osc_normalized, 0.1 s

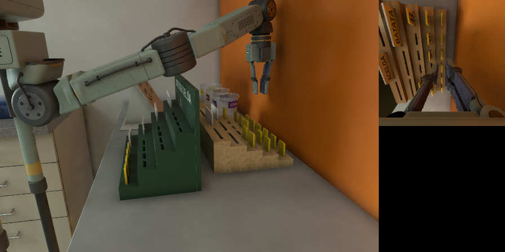R 869 136 189, 2 0 -100, 100 -1 2, 16. Base. Camera 504 -763 359, 13 95 -30, 99 -14 -4

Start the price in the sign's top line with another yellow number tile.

[-0.001, 0.001, -0.030, 0.000, 0.000, 0.000, 0.73, 0.000, 0.000, 0.000]
